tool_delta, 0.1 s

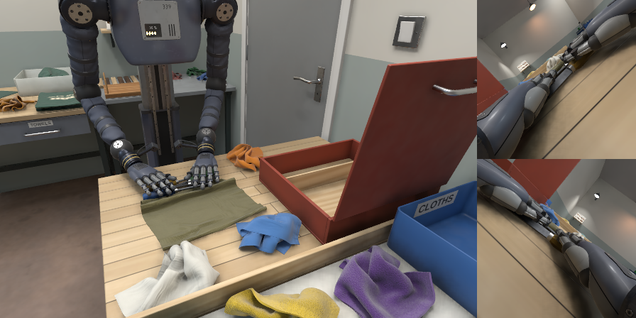R -245 543 766, 37 85 -36, 60 -52 -61, 30, tips 57 103 74, 27 144 97, 4 153 102, -17 145 97, -40 123 85. L -119 547 816, 3 86 -51, -6 52 85, 29, tips 56 -104 73, 27 -144 97, 4 -153 102, -18 -145 97, -40 -123 85. Base. Camera 1304, 0 46 89, 100 -1 0

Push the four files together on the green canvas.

R494507509501499500501t498499503i500500500m500500500r500500500l500499501 L495492509499500500501t499501502i500500500m500500500r500500500l499501501 B500500500
